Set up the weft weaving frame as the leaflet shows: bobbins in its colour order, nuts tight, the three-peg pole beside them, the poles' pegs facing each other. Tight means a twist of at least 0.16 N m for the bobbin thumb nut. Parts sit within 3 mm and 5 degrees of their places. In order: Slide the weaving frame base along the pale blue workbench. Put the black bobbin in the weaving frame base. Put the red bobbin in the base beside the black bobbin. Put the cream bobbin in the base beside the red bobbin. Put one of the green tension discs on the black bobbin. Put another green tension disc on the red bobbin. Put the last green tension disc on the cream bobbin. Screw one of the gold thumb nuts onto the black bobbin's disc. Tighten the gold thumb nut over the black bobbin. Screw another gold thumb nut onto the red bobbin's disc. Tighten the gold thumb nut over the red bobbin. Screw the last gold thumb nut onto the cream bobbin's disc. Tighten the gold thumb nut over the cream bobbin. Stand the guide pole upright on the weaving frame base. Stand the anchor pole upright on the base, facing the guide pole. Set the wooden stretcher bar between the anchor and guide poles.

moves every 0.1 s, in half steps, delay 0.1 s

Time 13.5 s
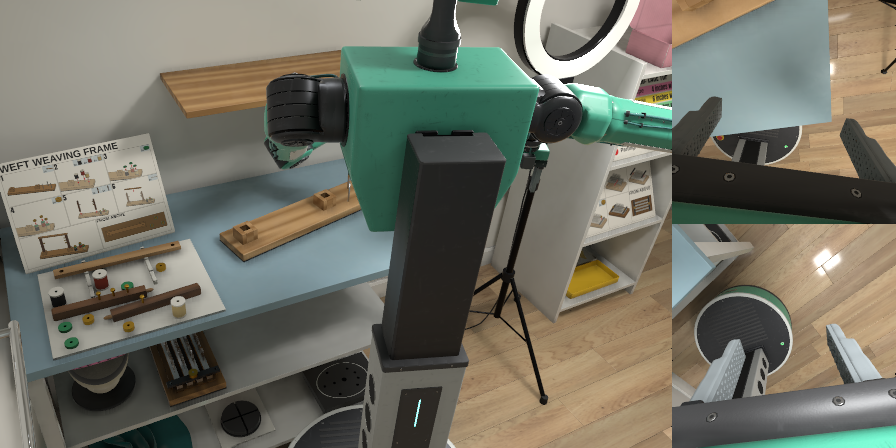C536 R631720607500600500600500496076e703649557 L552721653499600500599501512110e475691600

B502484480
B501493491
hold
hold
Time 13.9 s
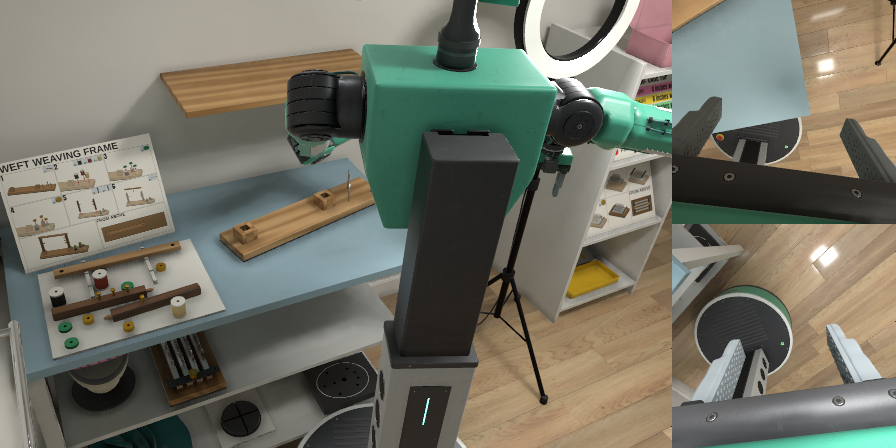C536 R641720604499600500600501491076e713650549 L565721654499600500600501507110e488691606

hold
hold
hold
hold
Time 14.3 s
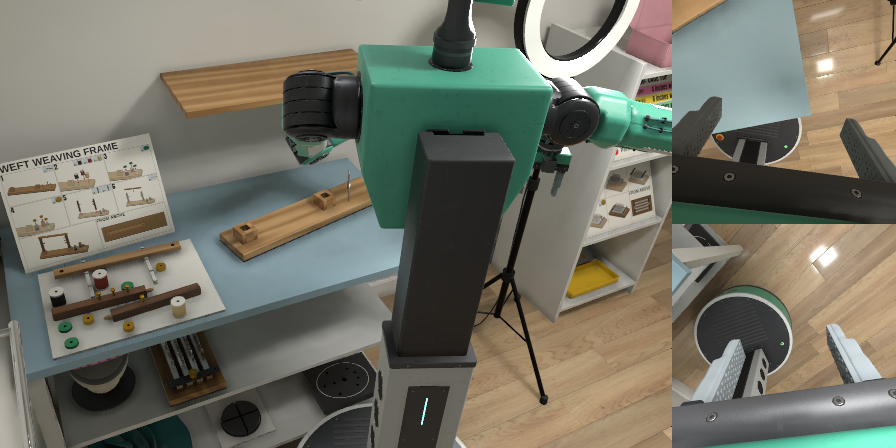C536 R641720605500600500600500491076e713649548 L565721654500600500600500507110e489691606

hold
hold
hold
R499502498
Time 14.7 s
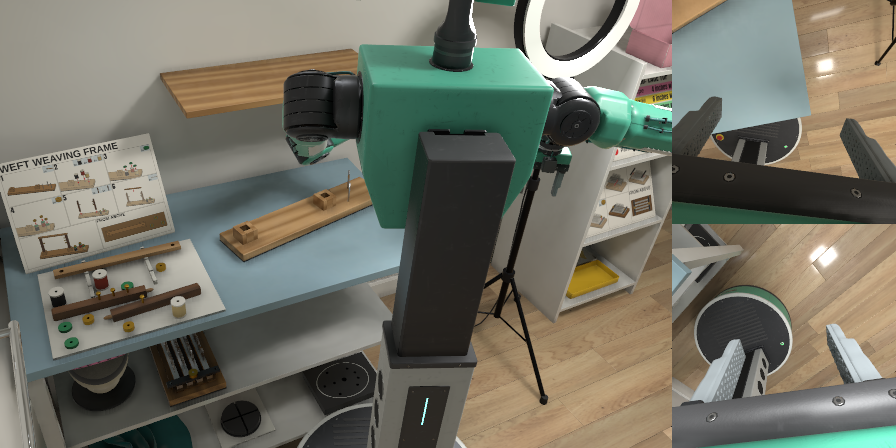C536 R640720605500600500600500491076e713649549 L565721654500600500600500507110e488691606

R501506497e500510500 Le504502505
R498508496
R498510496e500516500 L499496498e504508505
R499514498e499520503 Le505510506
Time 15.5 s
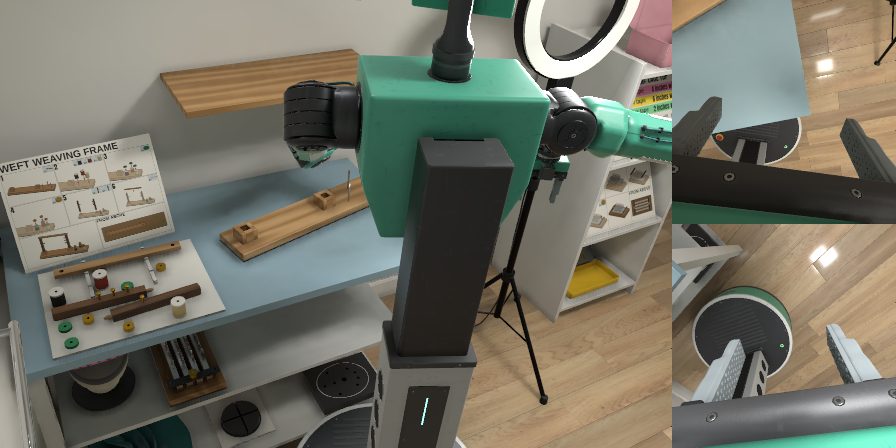C536 R641726605500600500600500491076e713654549 L565721654500600500600500507110e489694608

R496528497e498536501 Le506518508
R499532498e500538500 L498496496e507520510
R499534498e500540500 Le508522512
R499536498e500542500 Le506520513
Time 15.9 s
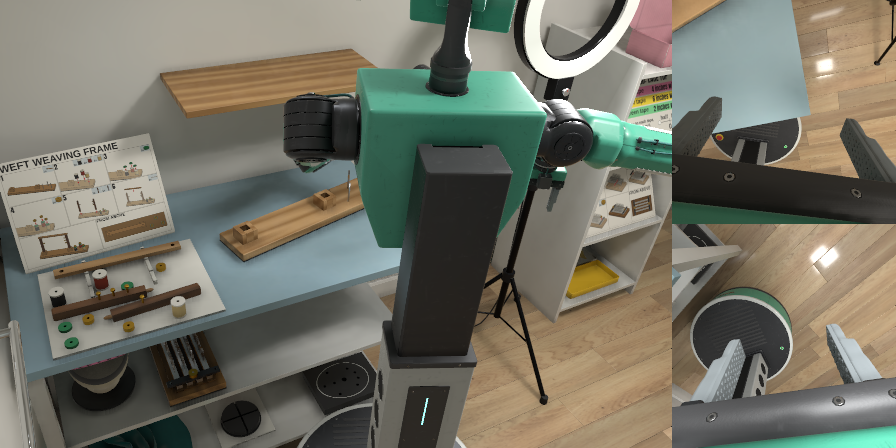C536 R641733605500600500600500491076e713661548 L565721654500600500600500507110e490698609

R498538496e498542501 Le500512518
R498540496e498544501 Le493504523
R496540497e498546501 Le491500524
R497542499e498548501 Le491498522
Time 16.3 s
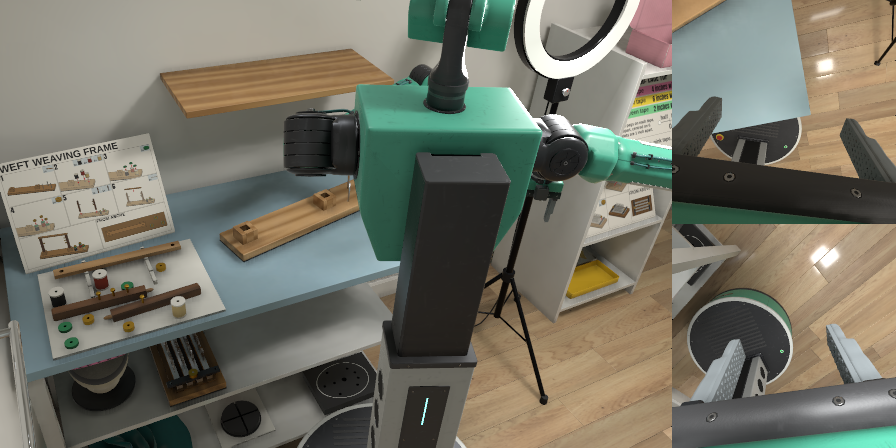C536 R641741604500600500600500491076e713669548 L565721654500600500600500507110e489701613

R499544498e498548501 Le491496522
R499544498e499548498 L499496498e492498521
R498542496e500548500 Le494500520
R499542498e498548501 Le493500519
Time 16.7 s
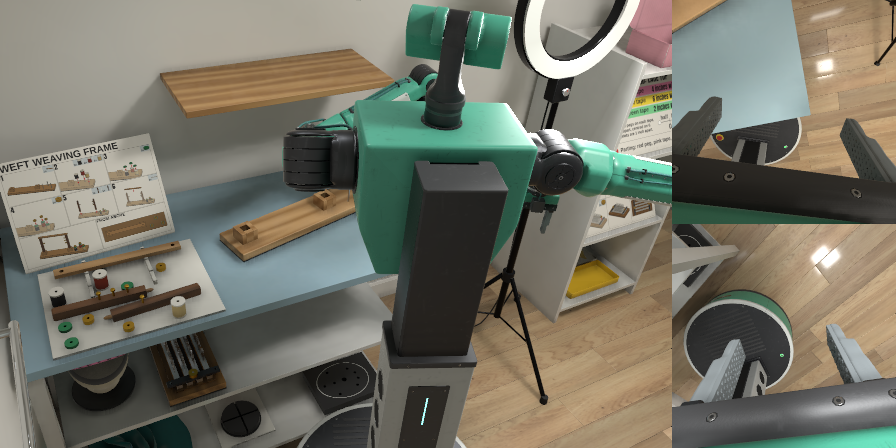C536 R641752605500600500600500491076e713679548 L565720654499600500600500507110e487701617

R499540498e498546501 Le495502518
R499542498e498548501 Le496502515
R499540498e498546501 Le498502514
R499538498e498546501 Le497502512
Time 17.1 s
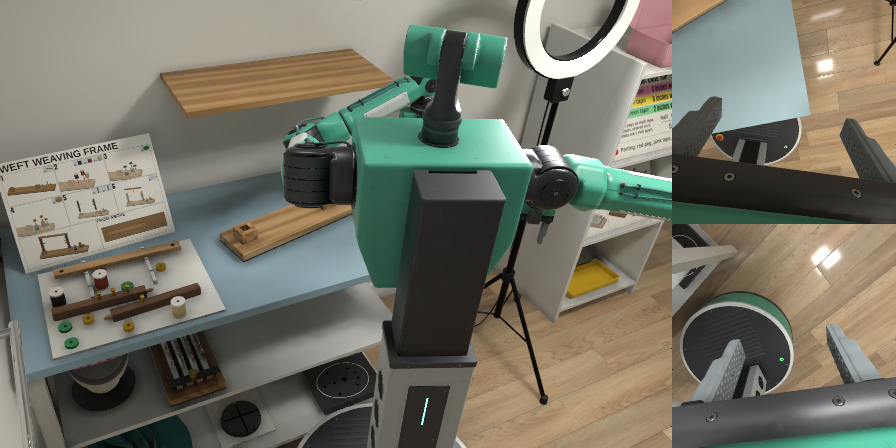C536 R641761605500600500600500491076e713688548 L565720654499600500600501507110e486702621

R498540496e498546501 Le497502512
R498542496e498548501 L498498496e499502512
R499540498e498548501 Le499502512
R499540498e498546501 Le500502509
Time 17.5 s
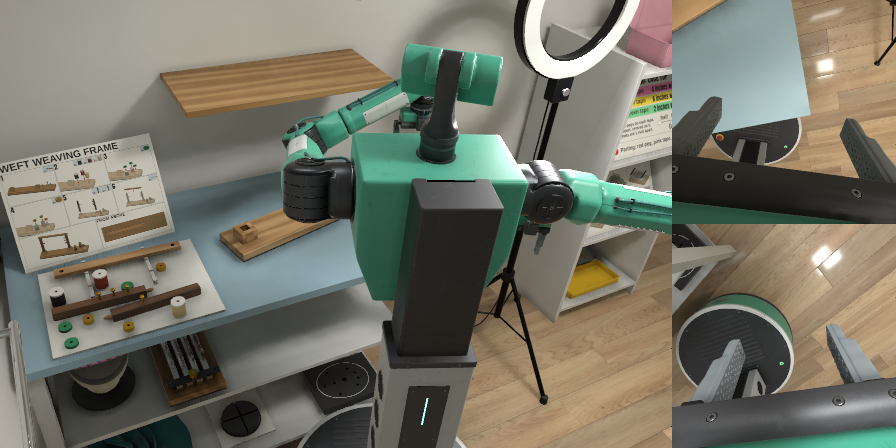C536 R641769604500600500600500491076e713697548 L565721654499600500600501507110e485702623

R497538499e498544501 Le500502509
R497536499e498542501 Le501502506
R499532498e500540500 Le501502506
R498530496e501538502 Le501504506
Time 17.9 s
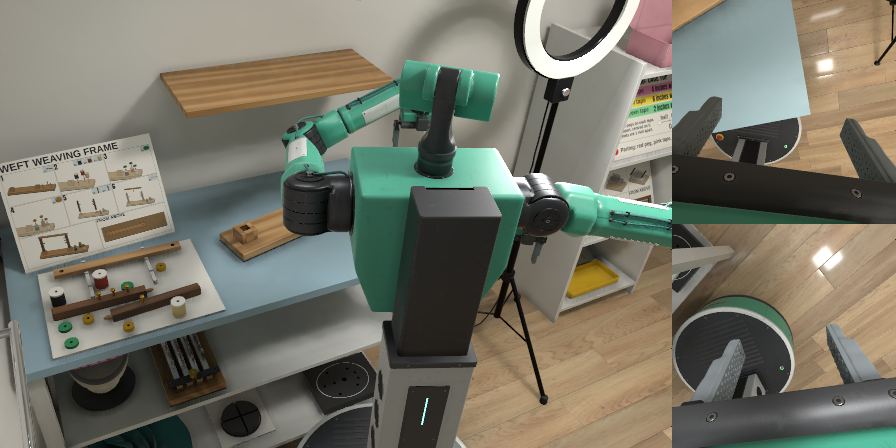C536 R641779605500600500600500491076e713706548 L565721654499600500600501507110e484703625

R498528496e501538502 Le503508505
R499526498e501534502 Le504506503
R499524498e500530500 Le502502504
R499520498e498526501
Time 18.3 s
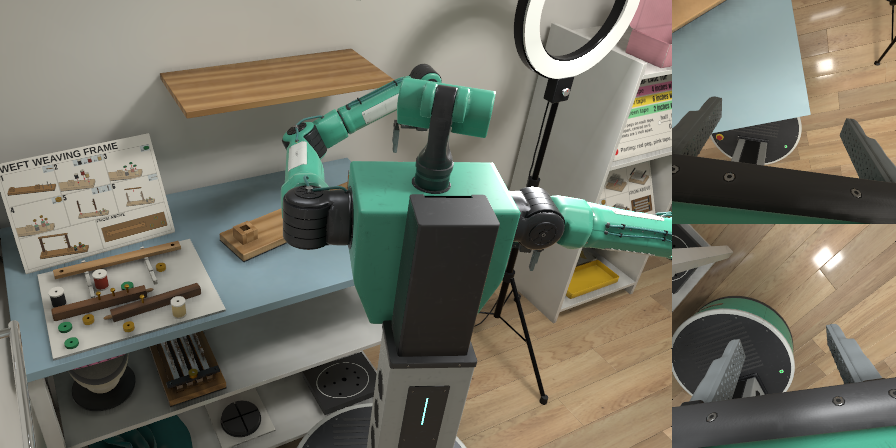C536 R641785605500600500600500491076e713713549 L565721654499600500600501507110e485704626

R498518496e498524501 Le501502502
R499514498
R499510498
R499508498e498514501 Le500502500
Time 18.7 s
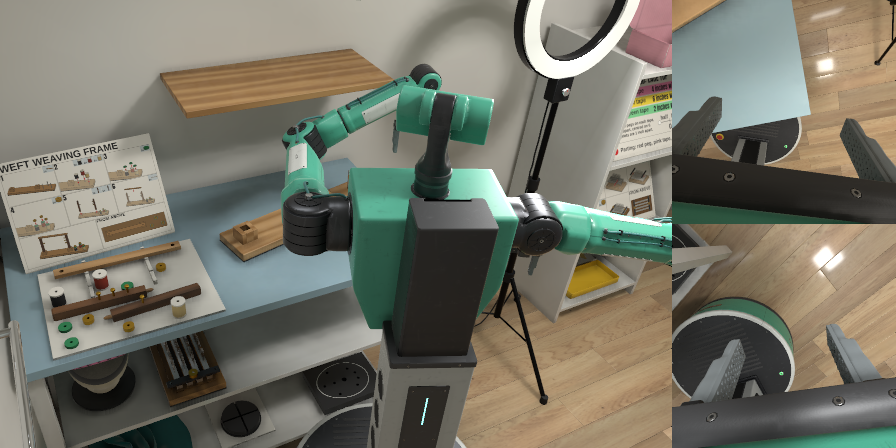C536 R641788604500600500600500491076e713717549 L565721654499600500600501507110e485704627

L498502496
hold
hold
hold
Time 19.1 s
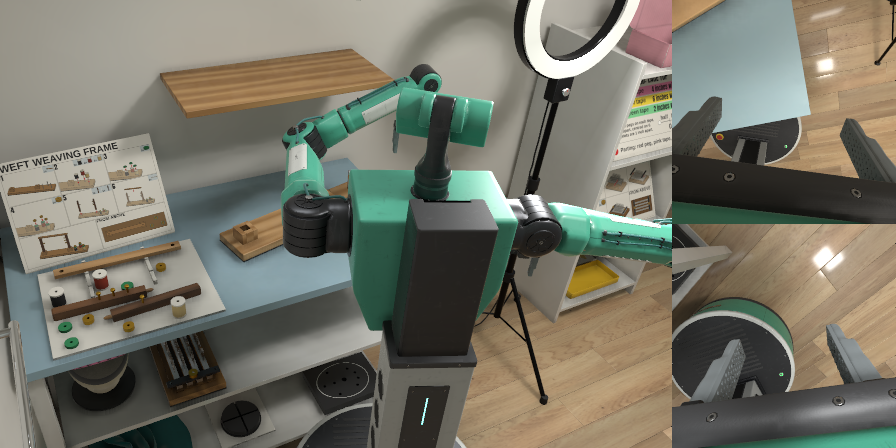C536 R641789605500600500600500491076e713718549 L565721654499600500600501507110e485704627

L496498497
L488500494e488498499
L476502487e472492498
L454508478e437482493
L431512466502500499460e410468488
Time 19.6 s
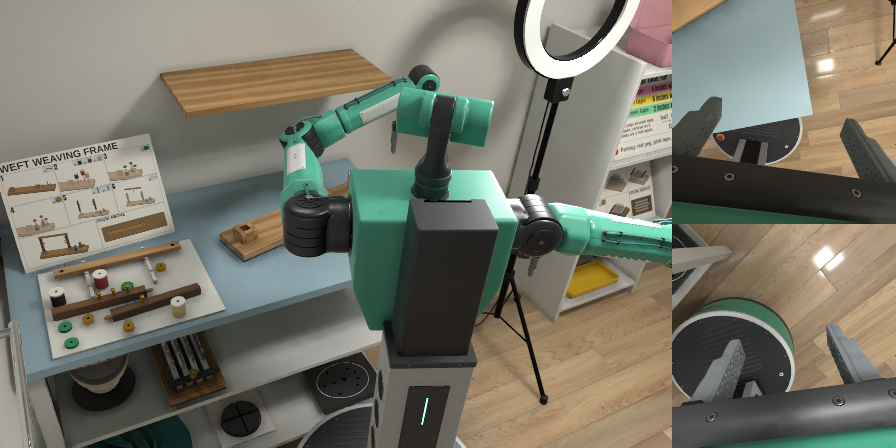C536 R641789605500600500600500491076e713718549 L563721653499600500600501507110e482703626

Re500504500 L408518455500500500460e382454474
L392520450499500498460e367434459
L383524445499500498474e362430444
L382524443e372456437
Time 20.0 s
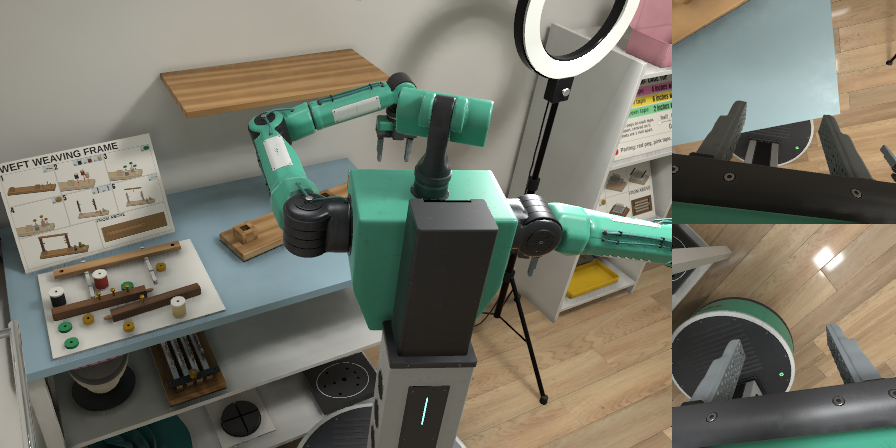C536 R641789605500600500600500491076e713718549 L545725645500600501600500507059e458693621

R499500498 L382524443e385496435
L382524443e391518430
L380524444e393522420
L382526443
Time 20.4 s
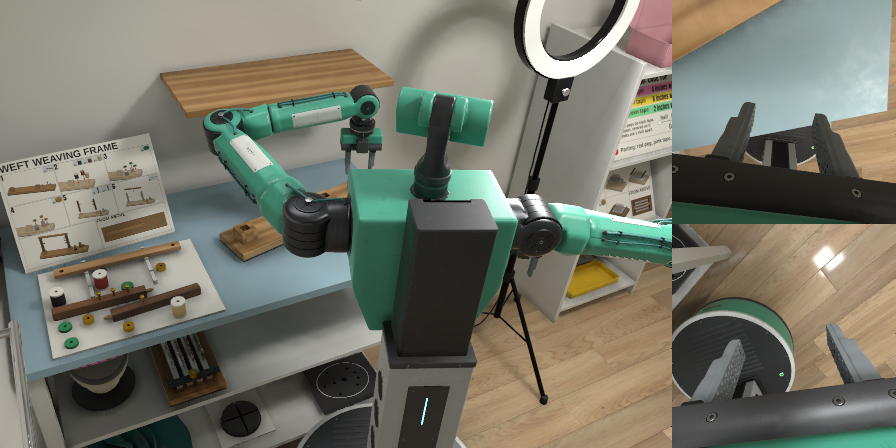C536 R641790604500600500600500491076e713718548 L524730635500600501600500507052e432689607

L382526443
L380526444
R499498498 L380526444
L382524443
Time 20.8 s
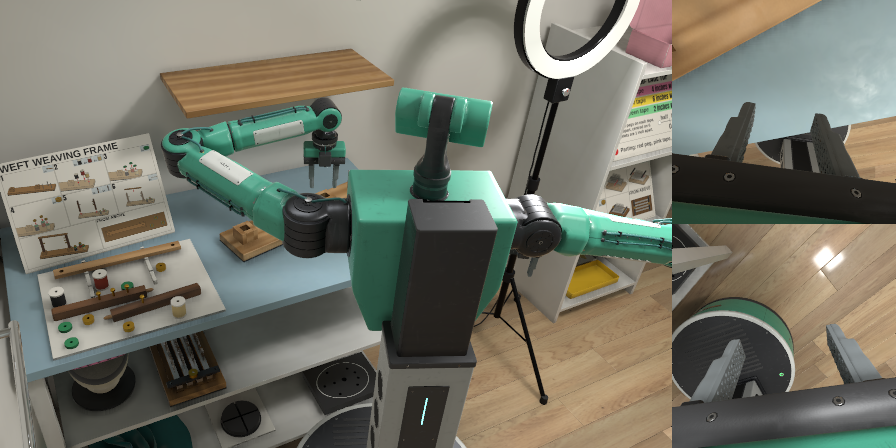C536 R641790605500600500600500491076e713718549 L499735624501600501600499507052e411695586

L382524443e432510362
L383524445
L383524445
L383526445
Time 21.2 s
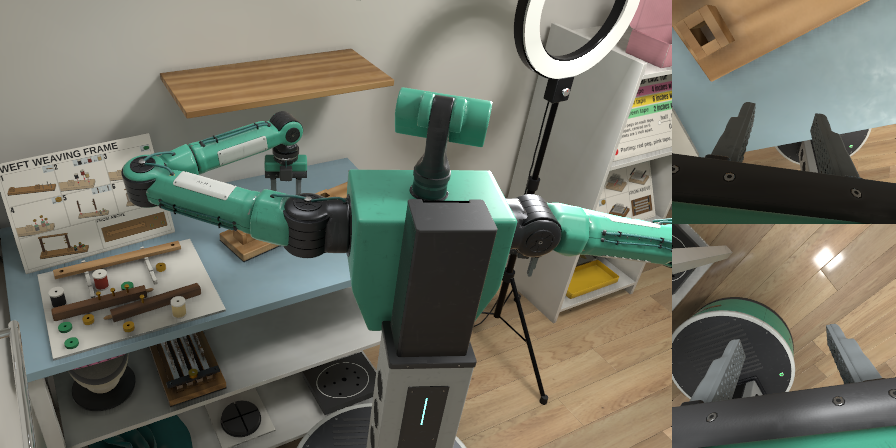C536 R640789605500600500600500491076e713718549 L471741612501600500600499507052e395698557

L383526445
L385524444
L385522444
L385524444
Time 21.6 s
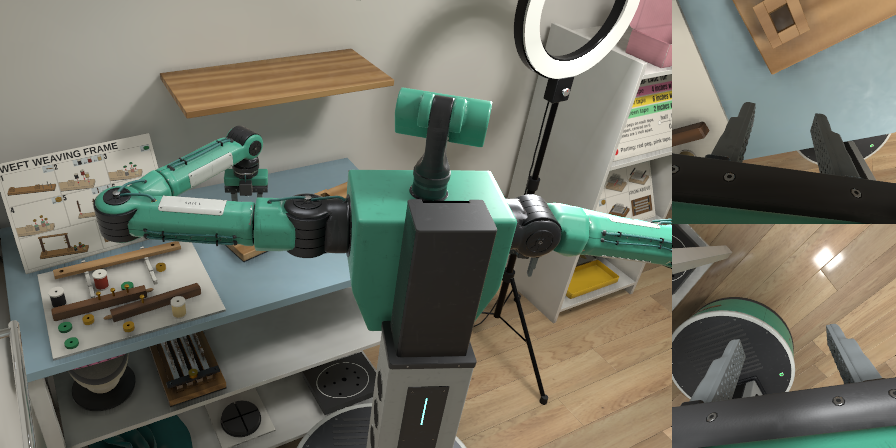C536 R640789604500600500600500491076e713718549 L449746602501600500600499507052e391699525

L383524445
L385524444
L385524444e526494410
L385524444
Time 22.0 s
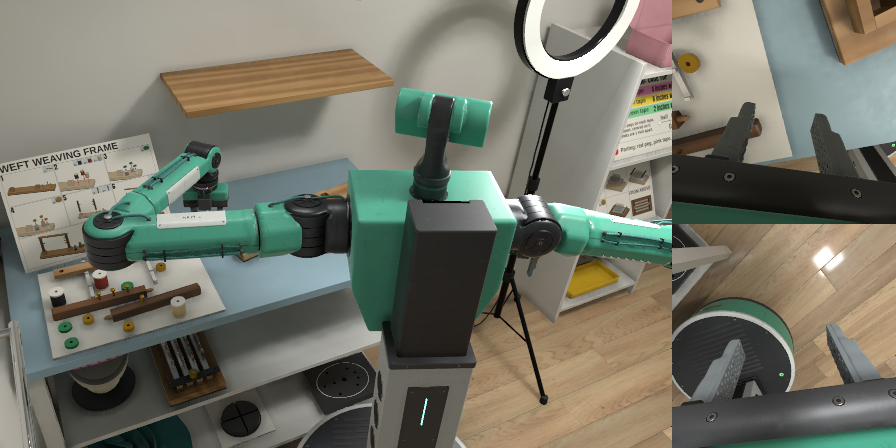C536 R640789604500600500600500491076e713718549 L422753589501600500600499507052e394696500

L386524446501500502500
L385524444
L385524444e521498455
L386522446e515502471
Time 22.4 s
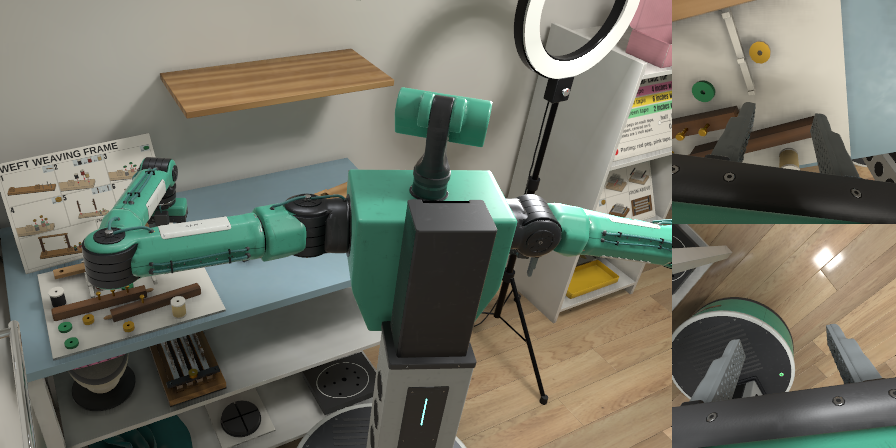C536 R640789604500600500600500491076e713718549 L397758578501600500600499507052e400694485

L386522446e511502477
L386524446e508496485
L385524444e505500491
L386524446e500506500
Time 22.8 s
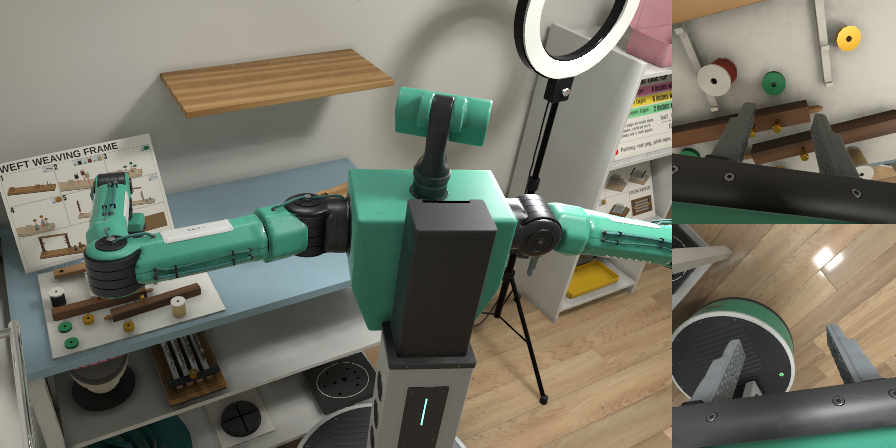C536 R640789605500600500600500491076e713718549 L375763568501600500600499507052e402694480

L386522448e493506512
L389524449
L403520455
L422516462
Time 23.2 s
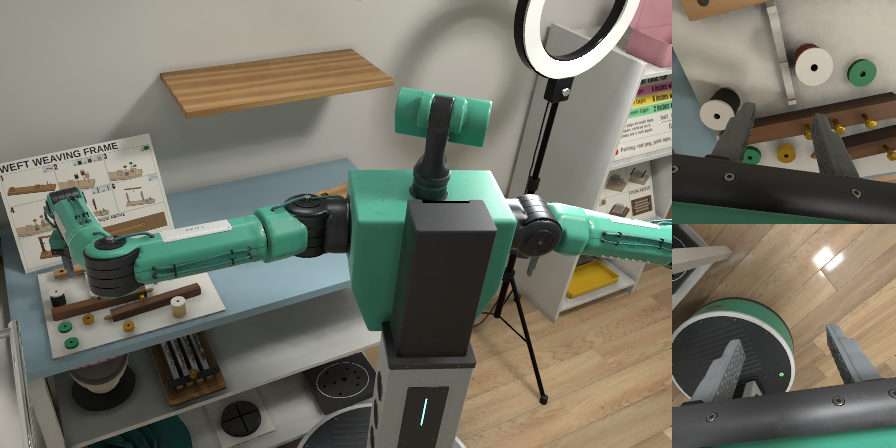C536 R640789605500600500600500491076e713718549 L348769556501600500600499507052e401695482

L446508475
L466504485
L486500493
hold
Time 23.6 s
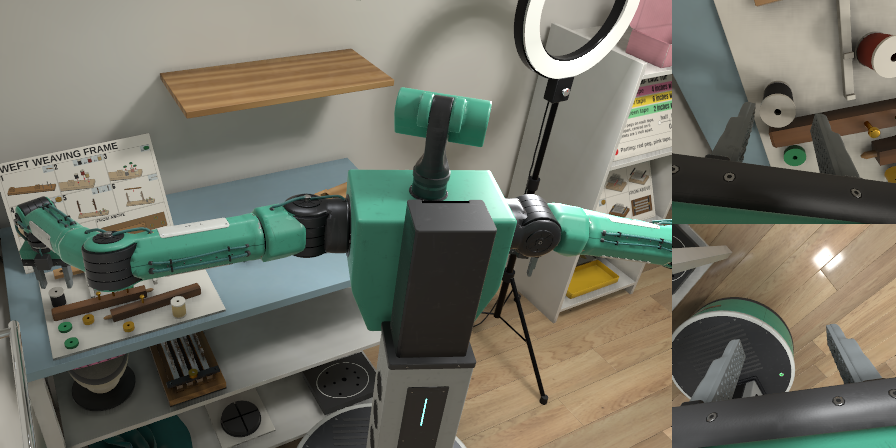C536 R640789604500600500600500491076e713719549 L335772550501600500600499507052e399696486

hold
hold
hold
L505498502
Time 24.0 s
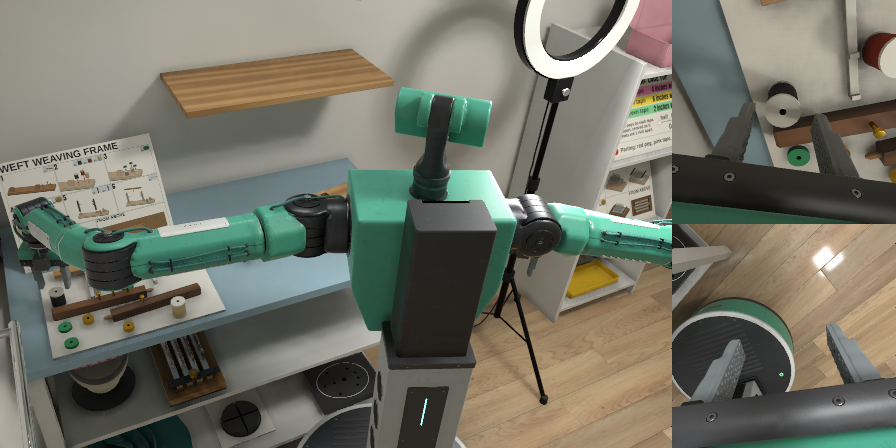C536 R640789605500600500600500491076e713719549 L334772550501600500600499507052e399696487

hold
hold
hold
L501504497
L500516496
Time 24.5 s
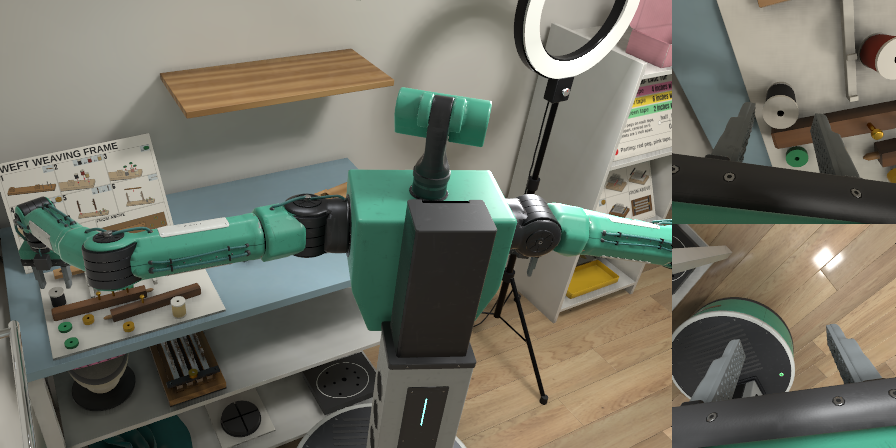C536 R640789605500600500600500491076e713719549 L335772550501600500600499507052e399696487

L500534496501500502500
L500548496
L500550496e495512509
L499544498
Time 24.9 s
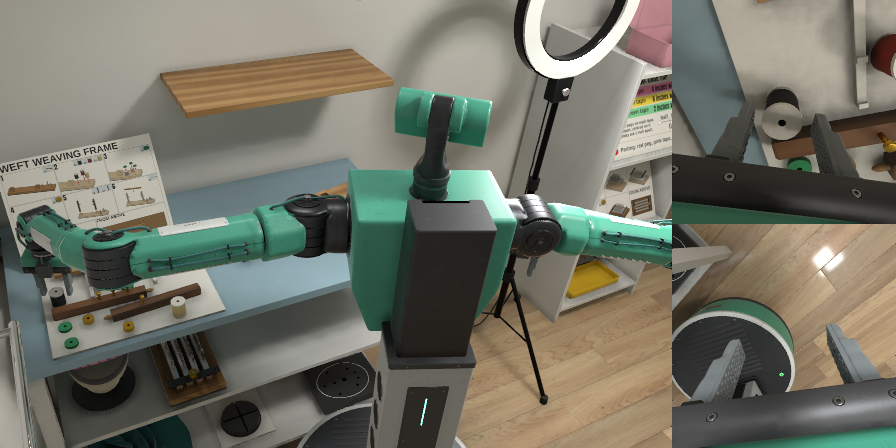C536 R640789605500600500600500491076e713719549 L334779549500600500600500507052e399696488

L499528498
L501512497
L504502498
hold
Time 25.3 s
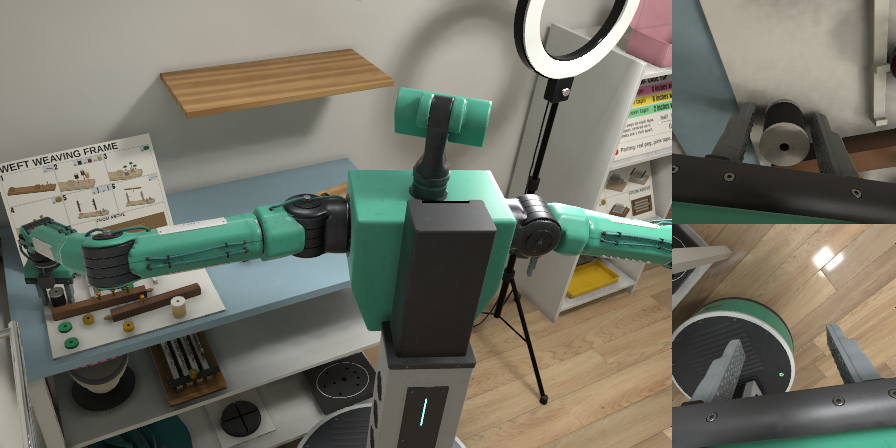C536 R640789605500600500600500491076e713719549 L334786549500600500600500507052e398698490

hold
L502498499500500500460
L502498499500500500460
L501498497500500500460
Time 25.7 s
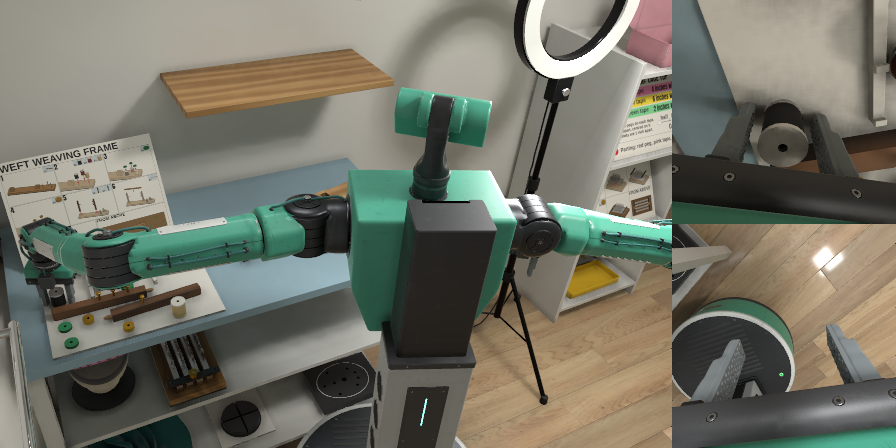C536 R640789605500600500600500491076e713719549 L334786549500600500600500507048e398698490

L501496497500500500490
L501496497500500500490
L502498499500500500490
L502498499
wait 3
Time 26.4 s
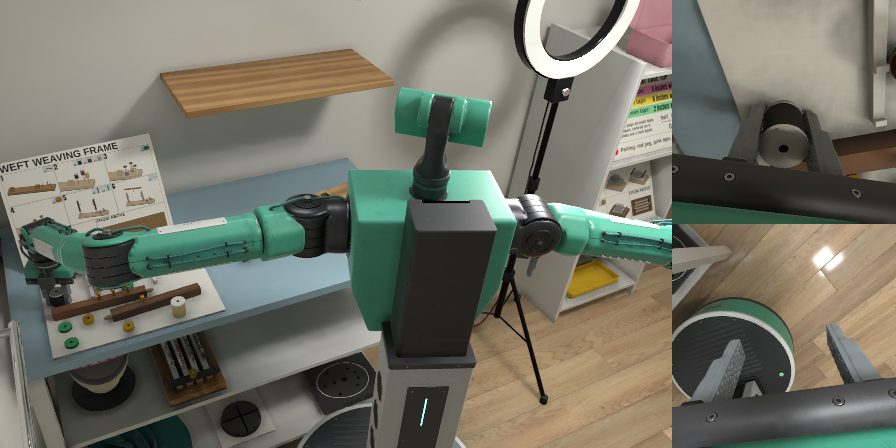C536 R640789605500600500600500491076e713719549 L334786549500600500600500507035e398698490

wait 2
L501490497
L502480499
L507468501
L514458507
L530452517
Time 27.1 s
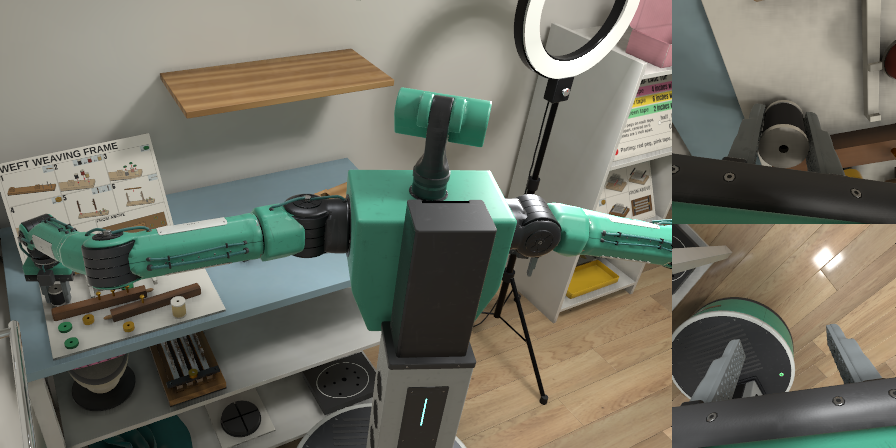C536 R640789604500600500600500491076e713719549 L334783550500600500600500507035e398697489

L549452532
L572460550
L589470562e505496491
L599474568e501504497
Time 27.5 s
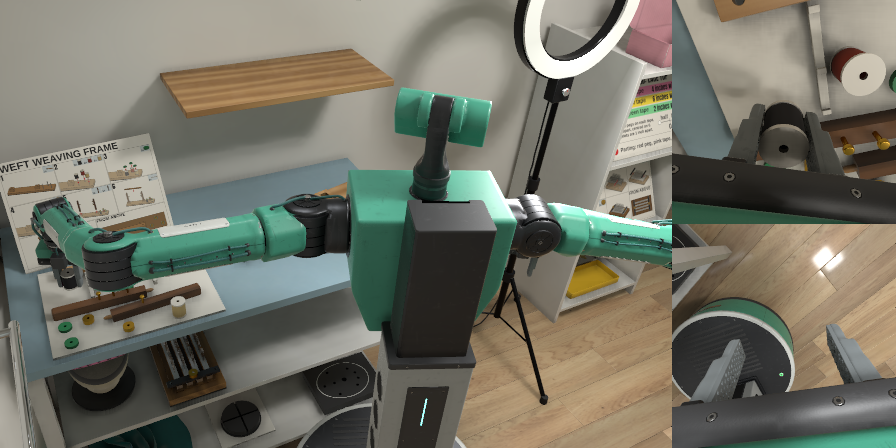C536 R640789604500600500600500491076e713719549 L342774555500600500600500507035e400695485

L601476574
L604478574
L604480574
L603478573e487506528
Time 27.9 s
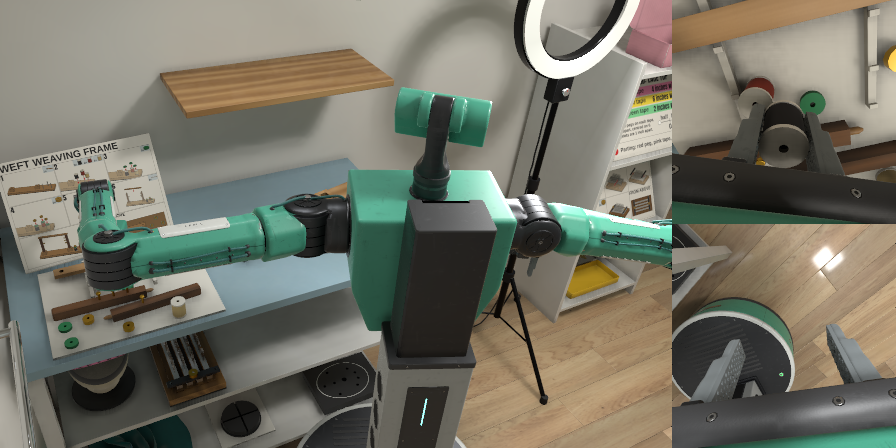C536 R640789604500600500600500491076e713719549 L365769571499600500600501507035e399695487

L605478572e483510544
L604480574e481510549
L604482574
L604484574
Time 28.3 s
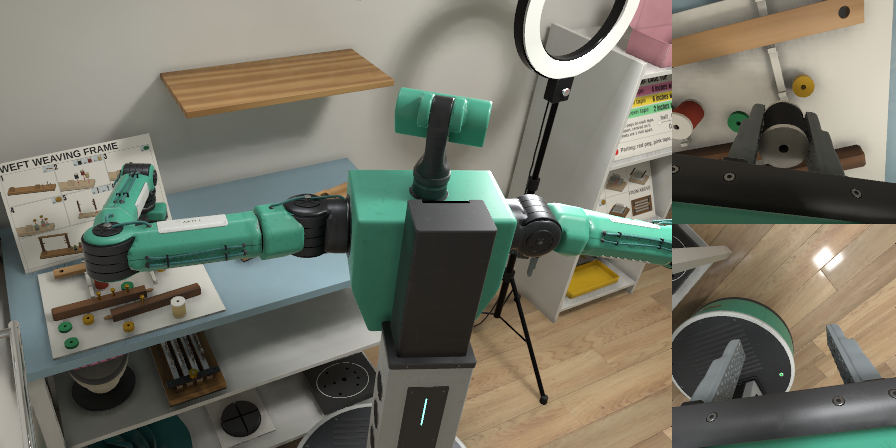C536 R640789604500600500600500491076e713719549 L387765587499600500600501507035e396696495

L603484573
L603486573
L605488572
L603490573
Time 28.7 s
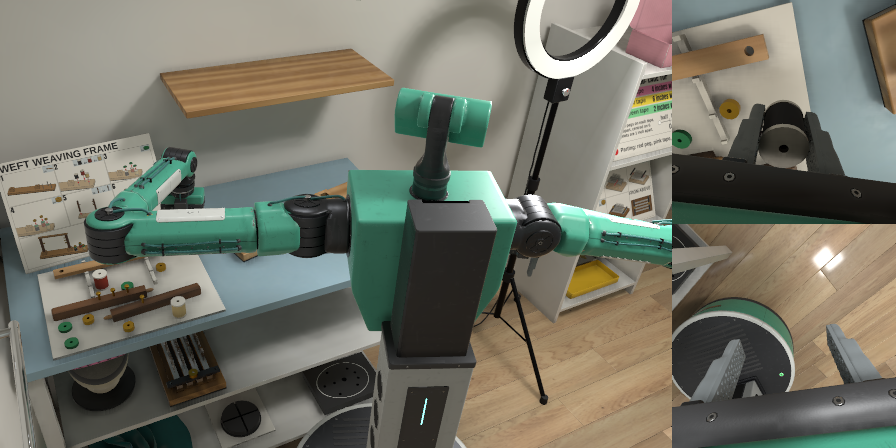C536 R640789605500600500600500491076e713718549 L409762602499600500600501507035e392698511

L604488574
L604488574
L606488574e508508618
L603490573e516500621
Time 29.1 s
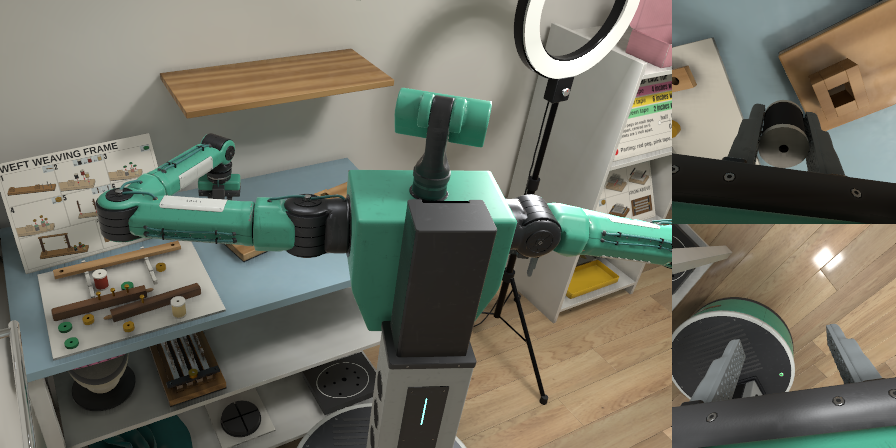C536 R640789605500600500600500491076e713718549 L431760618499600500600501507035e391701534

L603490573e525500621
L603492573
L605492572
L603494573
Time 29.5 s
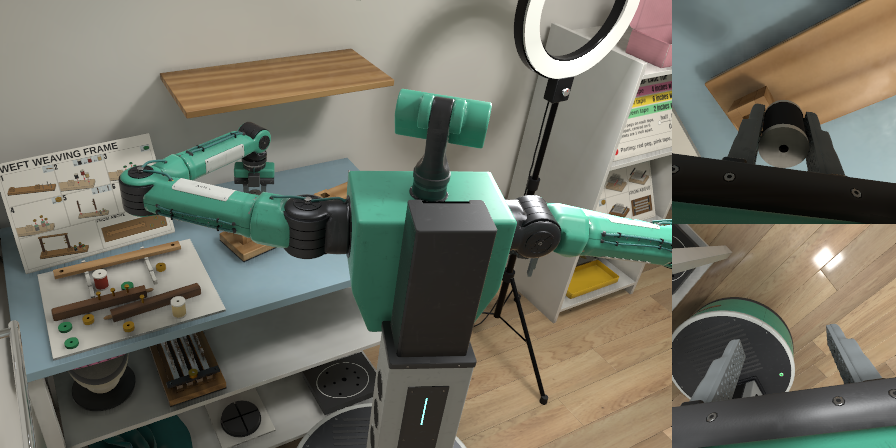C536 R640790605500600500600500491076e713718549 L453758634499600500600501507035e396701560

L603498573
L603500573
L604500574
L603498573e580498599
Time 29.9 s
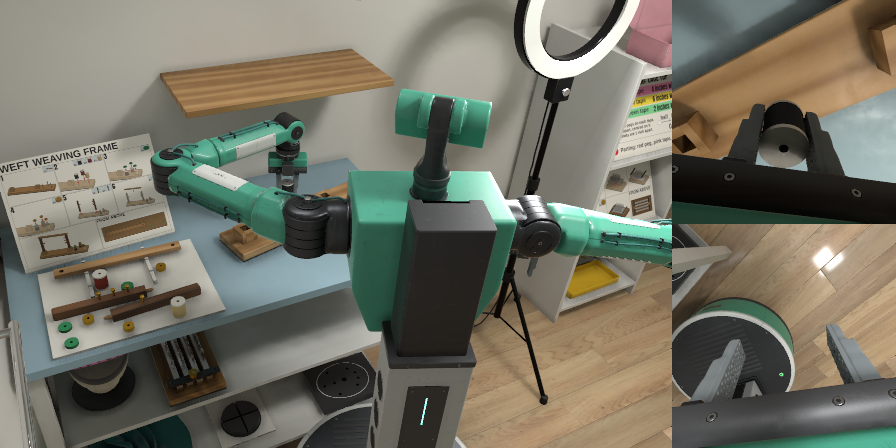C536 R640790605500600500600500491076e713718549 L476758649499600500600501507035e409703584

L602498571
L601498572
L598500571501500497500
L586500563
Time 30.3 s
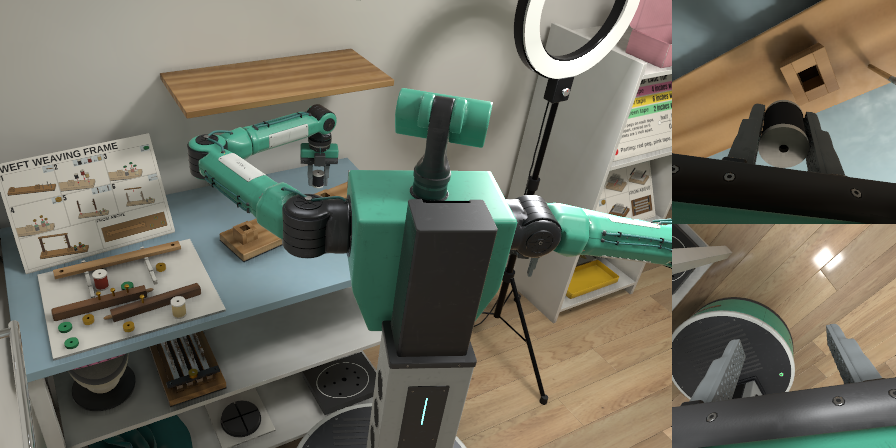C536 R640790605500600500600500491076e713718549 L498758665499600500600501507035e427703604

L571500551502500499500e577500550
L548498535e556496533
L527498520e534494519
L511500508e515500508
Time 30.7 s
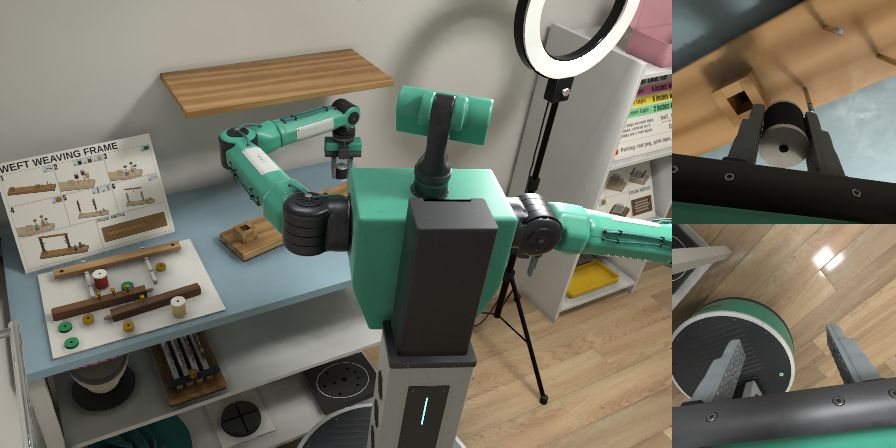C536 R641789605500600500600500491076e713717548 L513758675500600499600500507035e443703615

Le506500504
hold
hold
hold
